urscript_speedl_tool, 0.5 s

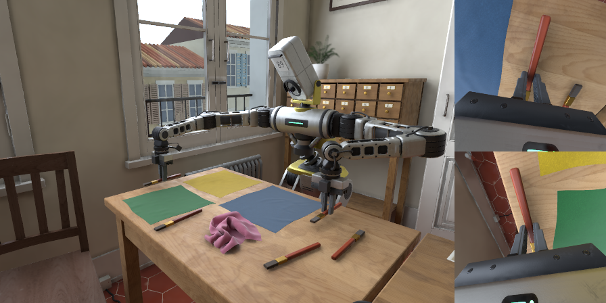R -304 436 1257, -1 100 0, 70 1 -71, 14. L 342 434 900, 0 100 0, 68 0 -73, 14. Base. Camera 1210, 0 24 97, 100 1 0

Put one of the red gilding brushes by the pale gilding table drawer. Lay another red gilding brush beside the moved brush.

speedl(in_tool([0.033, 0.054, -0.060, 0.00, 0.00, -0.37]), a=5) # right
rq_move(254) # right
speedl(in_tool([-0.025, -0.056, -0.044, 0.00, -0.01, 0.45]), a=5) # left
rq_move(254) # left
set_base([0.000, 0.000, 0.000])
